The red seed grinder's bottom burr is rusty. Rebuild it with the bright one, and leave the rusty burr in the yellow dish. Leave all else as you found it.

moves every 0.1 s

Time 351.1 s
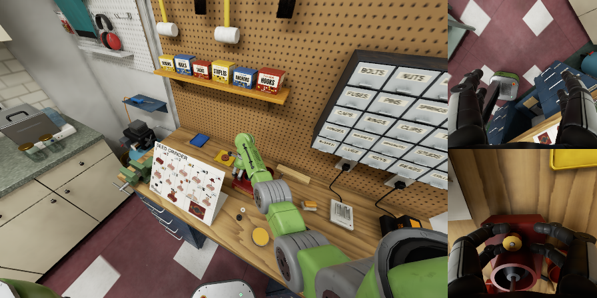C545 R523681384500600499552501585033t519475631i518525631m482519628r482469632e538609309 L331634248500600500474500597126t518574647i518426647m482426647r482574647e405593240 E494544

R486499504m500505502r500507498
R491499512m500505502r500508498
R496499520r500509498
R493499509
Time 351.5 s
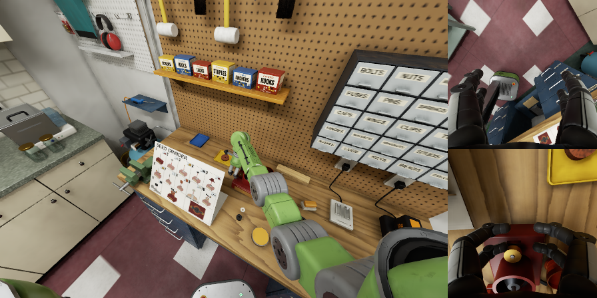C545 R519681389500600500553500585033t519475631i518525631m482525630r482466633e535605314 L331634248500600500474500597126t518574647i518426647m482426647r482574647e405594241 E494544

R485499482r500513496
R480499464r500514495
R495498474r500503499
R512498494r500497501
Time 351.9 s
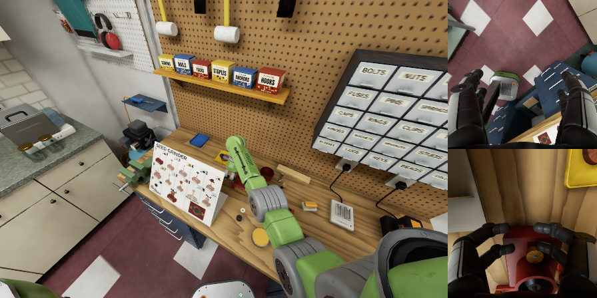C545 R514681379499600501552499585033t519475631i518525631m482531633r482480629e534610304 L331634247500600500474500597126t518574647i518426647m482426647r482574647e405593240 E494544

R519501498m500494498r500495502
R517501493m500492497
R511500484m500491497
R509500484m500490497
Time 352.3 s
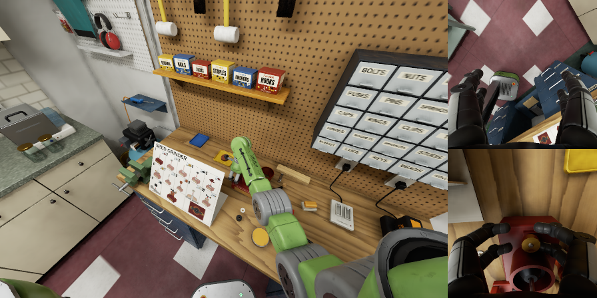C545 R519681377500600501552500585033t519475631i518525631m482532632r482475630e536612301 L331634247500600500474500597126t518574647i518426647m482426647r482574647e405593239 E494544

R517500508m500488496
R522500530m500488496
R511500524m500492497
R494500508m500501501
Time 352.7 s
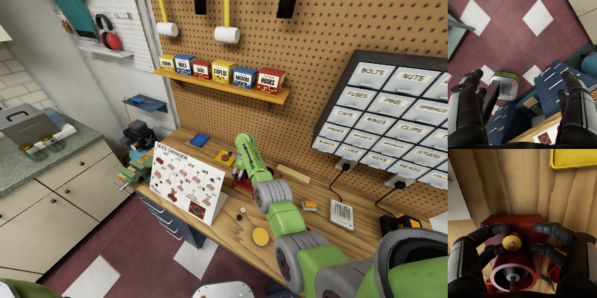C545 R524681384500600499552501585033t519475631i518525631m482519628r482470631e538608309 L331634248500600500474500597126t518574647i518426647m482426647r482574647e405593240 E494544

R487499504m500505502r500506499
R488499508r500507499
R492499515r500508498
R494499516r500510498
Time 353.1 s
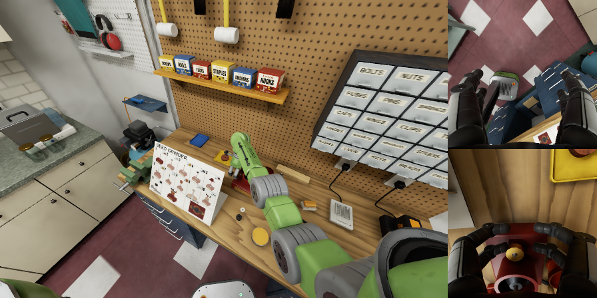C545 R518681388500600500553500585033t519475631i518525631m482524630r482469632e535606313 L331634248500600500474500597126t518574647i518426647m482426647r482574647e404594241 E494544

R492498501r500511497
R491499484r500513496
R502499481r500511496
R513499486r500499500
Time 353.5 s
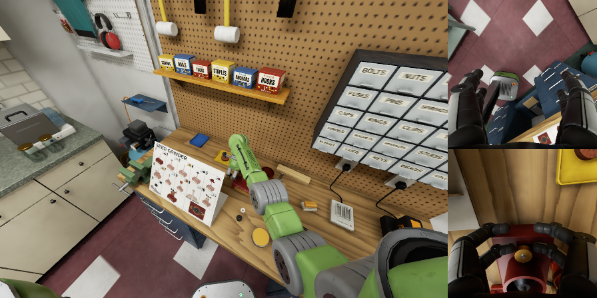C545 R517681382500600501553500585033t519475631i518525631m482524630r482481629e534608308 L331634247500600500474500597126t518574647i518426647m482426647r482574647e405593240 E494544

R513499493r500495502
Rr500495502
hold
hold
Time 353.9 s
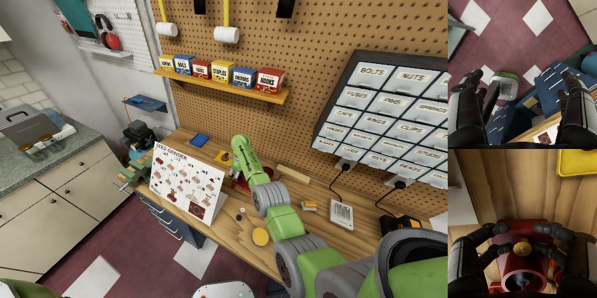C545 R519681382500600500552500585033t519475631i518525631m482524630r482475631e536609307 L331634248500600500474500597126t518574647i518426647m482426647r482574647e404593240 E494544

hold
hold
hold
hold
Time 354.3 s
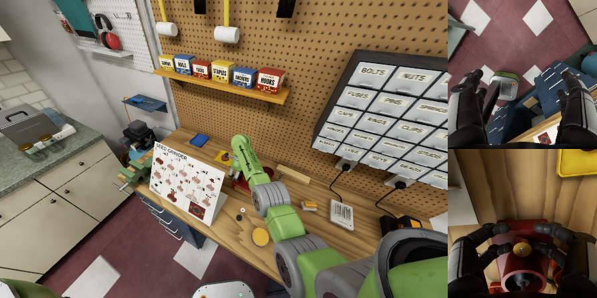C545 R519681382500600500552500585033t519475631i518525631m482524630r482475631e536609307 L331634248500600500474500597126t518574647i518426647m482426647r482574647e405593240 E494544

R502499499
hold
hold
hold
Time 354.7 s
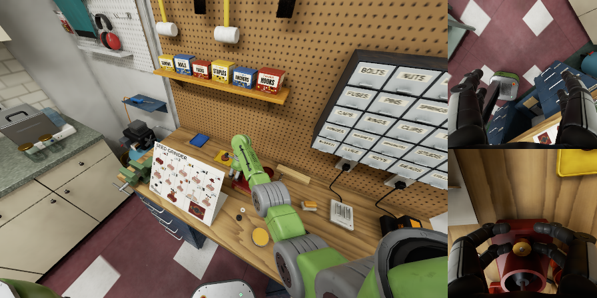C545 R519681382500600500552500585033t519475631i518525631m482524630r482475631e536609307 L331634248500600500474500597126t518574647i518426647m482426647r482574647e405593240 E494544

hold
R500499499
R493498505
R486498509
R484498498500500499500
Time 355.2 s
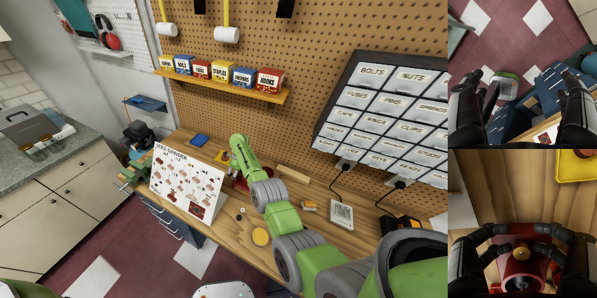C545 R516681384500600500552500585033t519475631i518525631m482524630r482475631e534606310 L331634248500600500474500597126t518574647i518426647m482426647r482574647e404593240 E494544

R487500483
R499500484500500500500
R512498495
R518500497
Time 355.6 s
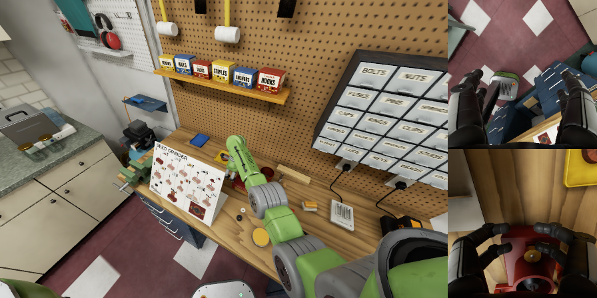C545 R515681380500600500552500585033t519475631i518525631m482529632r482475631e534608305 L331634247500600500474500597126t518574647i518426647m482426647r482574647e405593240 E494544

R518500493m500495499
R513500485m500494498
R509500483m500493498
R514500502m500492497
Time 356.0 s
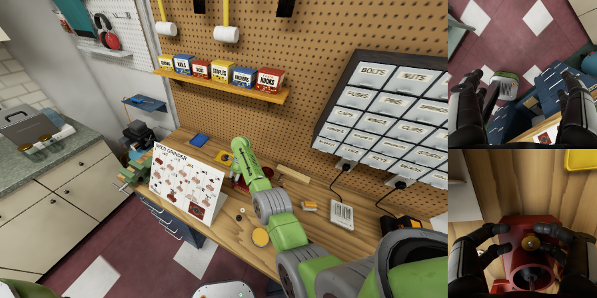C545 R519681376500600500552500585033t519475631i518525631m482530632r482475631e536611301 L331634247500600500474500597126t518574647i518426647m482426647r482574647e404593239 E494544

R519500524m500491497
R510500522m500494498
R494500508m500499500
R487499503m500503501
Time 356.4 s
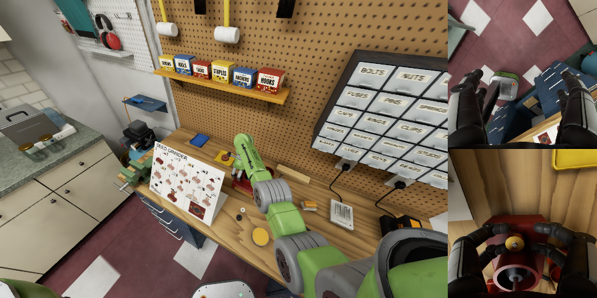C545 R522681383500600499552500585033t519475631i518525631m482521629r482471631e537607309 L331634248500600500474500597126t518574647i518426647m482426647r482574647e405593240 E494544

R488499507r500504499
R493499515r500505499
R496499516r500506498
R489498495r500507498
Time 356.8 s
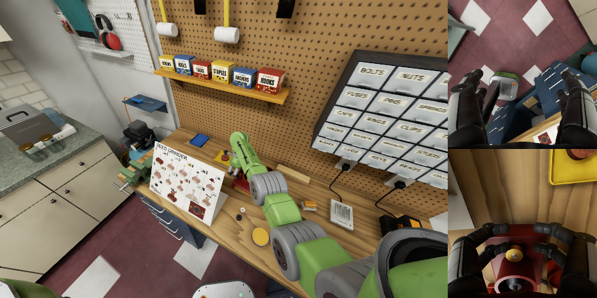C545 R518681388500600500553500585033t519475631i518525631m482525630r482470632e534603314 L331634248500600500474500597126t518574647i518426647m482426647r482574647e405593241 E494544

R481499470r500509497
R491499471r500504499
R509498489r500499501
R518500497r500497501
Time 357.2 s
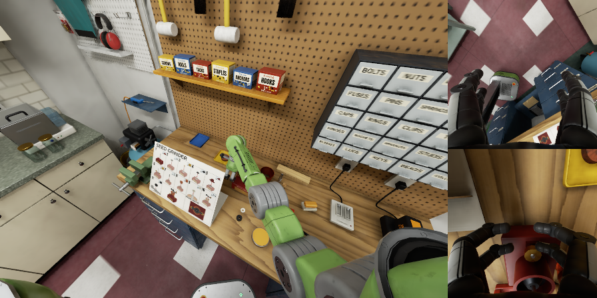C545 R514681380500600501552499585033t519475631i518525631m482529632r482478630e534607305 L331634247500600500474500597126t518574647i518426647m482426647r482574647e405593240 E494544

R518501494m500495499
R514501488m500494498
R510500484m500493498
R511500493m500492498
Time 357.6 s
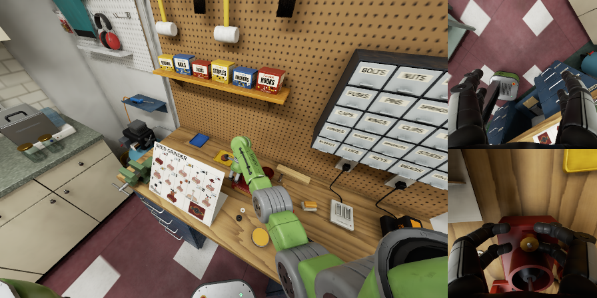C545 R519681377500600500552500585033t519475631i518525631m482530632r482475630e536609301 L331634247500600500474500597126t518574647i518426647m482426647r482574647e404593239 E494544

R511499508m500491497
R504500513m500492497
R494500511
R492500505m500501501
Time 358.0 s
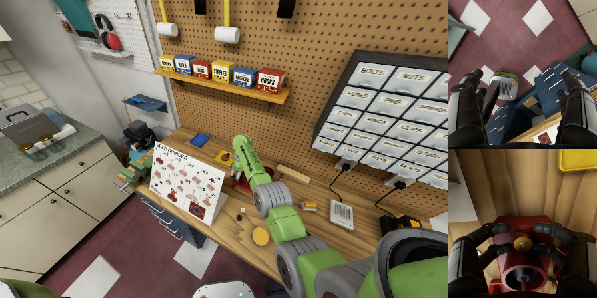C545 R521681381500600500552500585033t519475631i518525631m482521629r482475630e536607307 L331634248500600500474500597126t518574647i518426647m482426647r482574647e405593240 E494544

R496499501m500503502
Rm500504502
Rm500503501
hold
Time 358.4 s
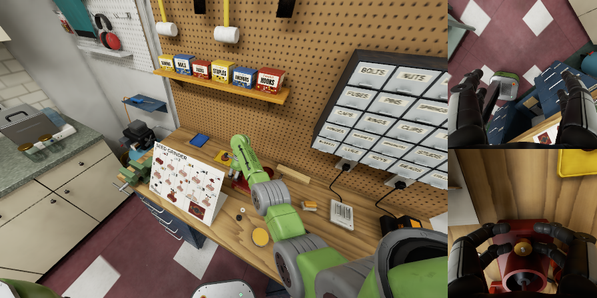C545 R519681382500600500553500585033t519476631i518525631m482525631r482475630e535607307 L331634248500600500474500597126t518574647i518426647m482426647r482574647e404593240 E494544

hold
hold
hold
hold
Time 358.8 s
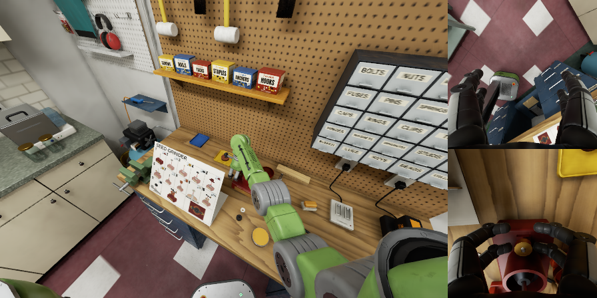C545 R519681382500600500553500585033t519476631i518525631m482525631r482475630e535607307 L331634248500600500474500597126t518574647i518426647m482426647r482574647e405593240 E494544

R501499500
hold
hold
hold
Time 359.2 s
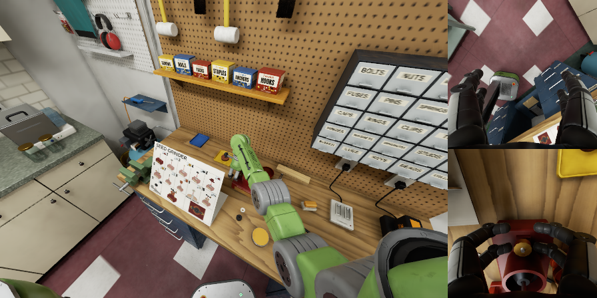C545 R519681382500600500553500585033t519475631i518525631m482525631r482475630e535607307 L331634248500600500474500597126t518574647i518426647m482426647r482574647e404593240 E494544

R501500498500492500500
R501500497500484501500e500506497
R500500496500481501500
R500500496500481500500
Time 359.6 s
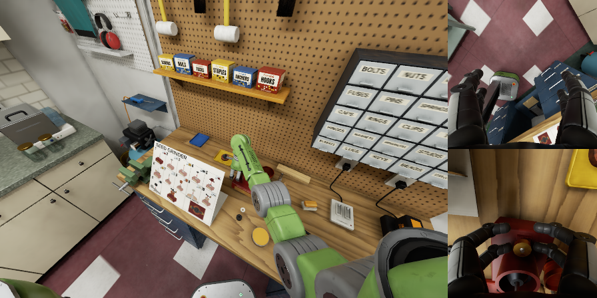C545 R518681381500600500533500594033t519476631i518525631m482525631r482475630e536608306 L331633248500600500474500597126t518574647i518426647m482426647r482574647e404593240 E494544

R500499496500481500500
R501500496500482500500
R501499497500489500500
R501500498500496500500
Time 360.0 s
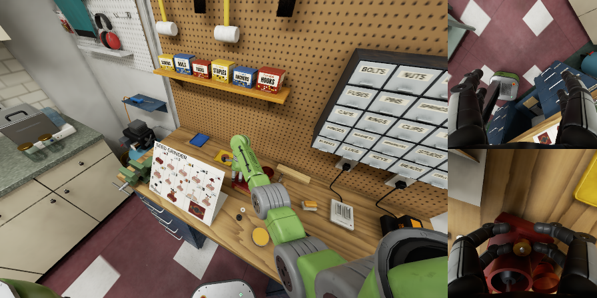C545 R518681380500600500514500599033t519475631i518525631m482525631r482475630e536609305 L331633248500600500474500597126t518574647i518426647m482426647r482574647e404593240 E494544

hold
Rt500503500i500497500m500497500r500503500
R501499499t500505500i500495500m500495500r500505500
Ri500495500m500495500
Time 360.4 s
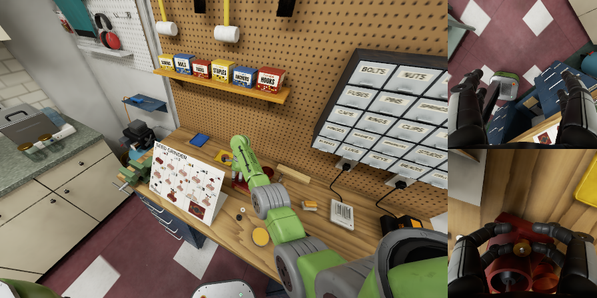C545 R518681380500600500513500599026t519479631i518522631m482522631r482478631e536609305 L331633248500600500474500597126t518574647i518426647m482426647r482574647e404593240 E494544

Rt500503500i500495500m500495500r500505500
Ri500495500m500495500r500499500
Rt500502500m500500499r500499500
Rt500503500m500500499
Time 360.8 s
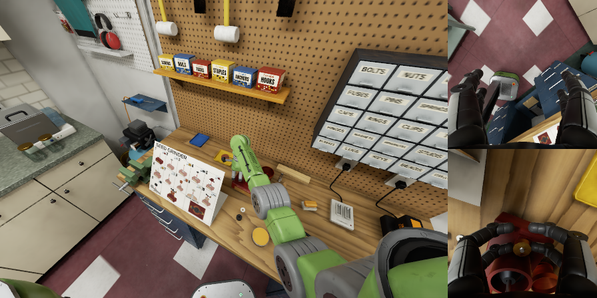C545 R518681380500600500514500599019t519482631i518516631m482521631r482477631e535609305 L331633248500600500474500597126t518574647i518426647m482426647r482574647e404593240 E494544

Rt500499500m500498499r500502500
Rt500503498i500492496m500490496r500509496
Rt500509494i500483490m500480490r500519490
Rt500516490i500476483m500472482r500527483
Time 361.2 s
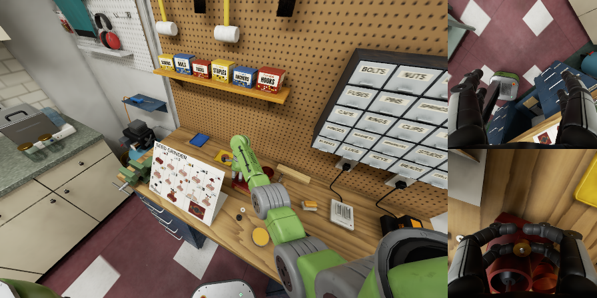C545 R518681380500600500514500599000t519489627i518505624m482519630r482480630e535609305 L331633248500600500474500597126t518574647i518426647m482426647r482574647e404593240 E494544

Ri500482488m500472482r500527483
R501498499500501500500t499505498i500492496m500476486r500523487
R501498500500507500500t499501500i500497499m500482490r500517491
R502498501501513500500t500494505i500513507m500497501r500505501
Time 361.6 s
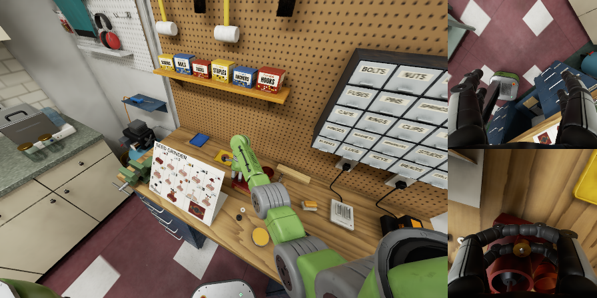C545 R518681380500600500517500599000t518491626i518503625m482518630r482480630e535609305 L331633247500600500474500597126t518574647i518426647m482426647r482574647e404593240 E494544

R502498501501517500500t500494505r500506501
R502499501500518500500i500511505m500496500r500507500
R502500501500518500500m500494498r500509498
R502501502500518500500m500493497r500509497
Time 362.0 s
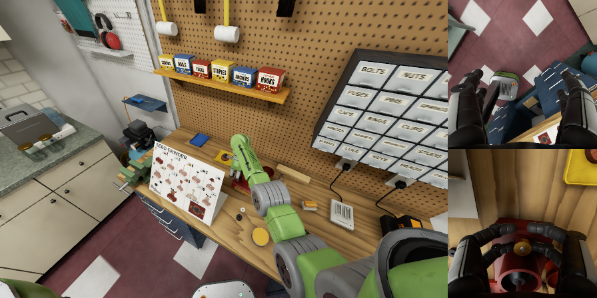C545 R519680382500600500544500590014t518485630i518515631m482520633r482480633e536607307 L331633248500600500474500597126t518574647i518426647m482426647r482574647e404593240 E494544

R503501502500518500500m500492497r500510497
R503500501500518501500m500491496r500511496
R503500501500518501500
R503500501500518500500m500490496r500512496
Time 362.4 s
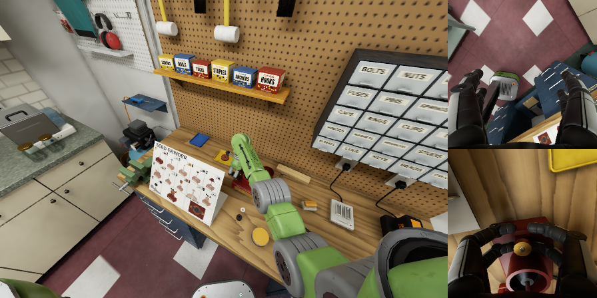C545 R519680383500600500565500576015t518485631i518515631m482520632r482480632e536606308 L331633248500600500474500597126t518574647i518426647m482426647r482574647e405593240 E494544

R503500501500518500500m500489495r500513495
R503500501501517500500t500496500i500504500m500492495r500510495
R503500500501511500500t500490500i500510500m500498495r500503495
R502500499i500509500m500499495r500502495
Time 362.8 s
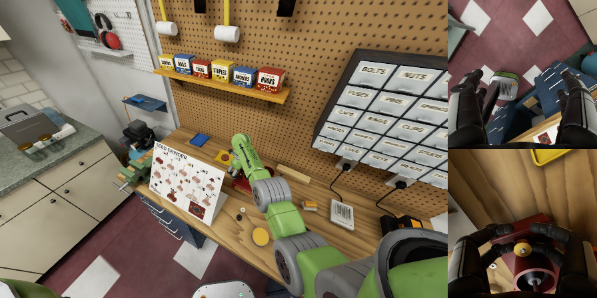C545 R520681383500600500578500562027t518478631i518521631m482521630r482479631e536604308 L331633248500600500474500597126t518574647i518426647m482426647r482574647e405593240 E494544

Rm500499496r500502495
Rm500499498r500501497
Rm500500499r500501498
Rr500500499
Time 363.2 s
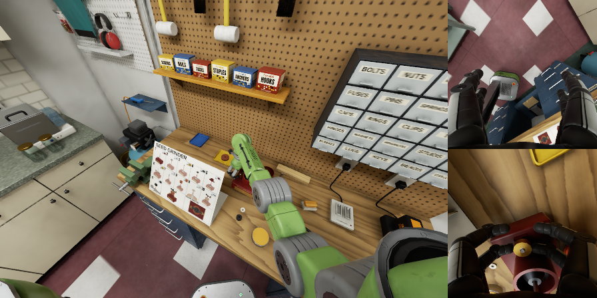C545 R520681383500600501578500562034t518475630i518525631m482522628r482478628e536605308 L331633248500600500474500597126t518574647i518426647m482426647r482574647e404593240 E494544

Rm500501500
Rm500501501r500499500
Rm500502501
Rm500502502r500499501
Rr500498502
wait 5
R501499498
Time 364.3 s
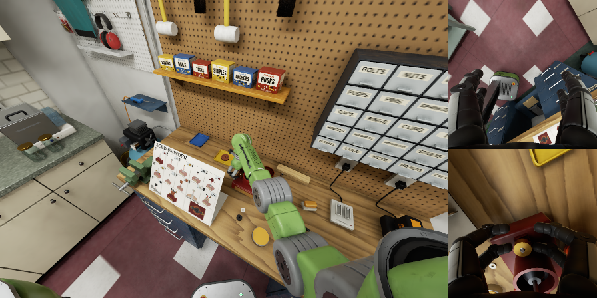C545 R520681383500600501578500562034t518475630i518525631m482525630r482476630e536605308 L331633248500600500474500597126t518574647i518426647m482426647r482574647e404593240 E494544

hold
hold
hold
R501488499t500502500i500498500m500499500r500501500
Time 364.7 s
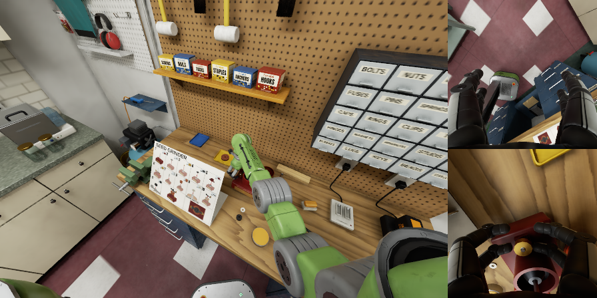C545 R520680383500600501578500562034t518475630i518525631m482525630r482476630e536605308 L331633248500600500474500597126t518574647i518426647m482426647r482574647e404593240 E494544

R501475499t500505499i500493498m500494498r500506498e500493499
R501461498499498500500t500502499i500498499m500498499r500502499e500488500
R502452496498496499500t500505499i500494498m500493498r500507498e500484500
R505445493498493499500t500499501i500502501m500502502r500498502e500484499
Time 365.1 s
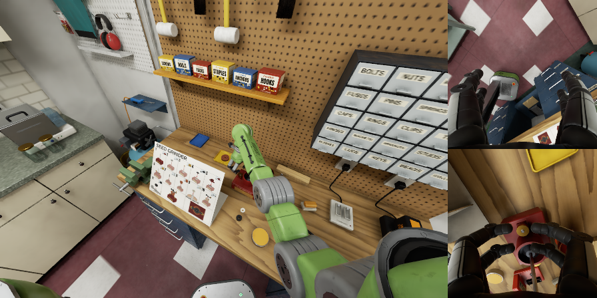C545 R520665382501600500576499565024t518480630i518520629m482520629r482481629e536602307 L331634248500600500474500597126t518574647i518426647m482426647r482574647e404594240 E494544

R508445488497491498500e502483497 Le500501501
R515450483497490498500
R523457479497490498500r500498500
R532472478496489497500
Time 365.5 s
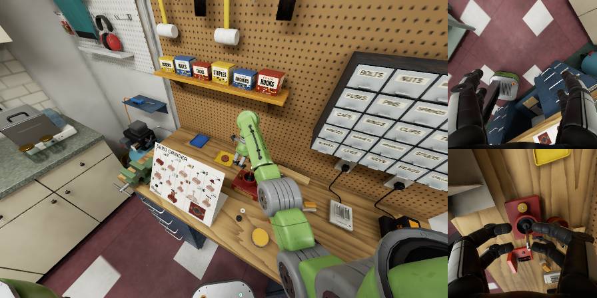C545 R527646375504600498566499575029t518477631i518523630m482523631r482477631e538597302 L331636248500600500474500597126t518574647i518426647m482426647r482574647e405595240 E494544

R540484480496489497500
R548499485496488497500
R554510491496486496500
R556518497496485496500
